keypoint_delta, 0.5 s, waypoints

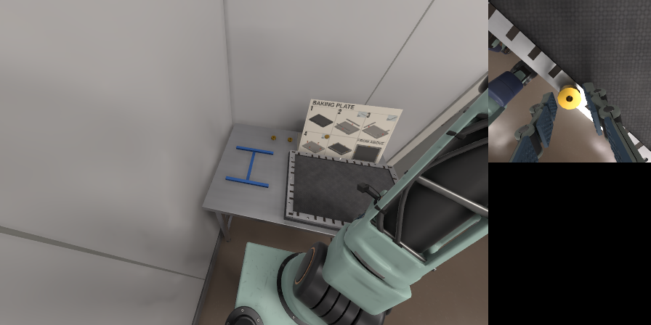R 426 630 191, 0 100 0, 69 0 73, 39. Base. Head 12 52. Camera 715, 0 79 62, 100 0 0

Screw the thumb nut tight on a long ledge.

R501500500560500489436500513 B500500500
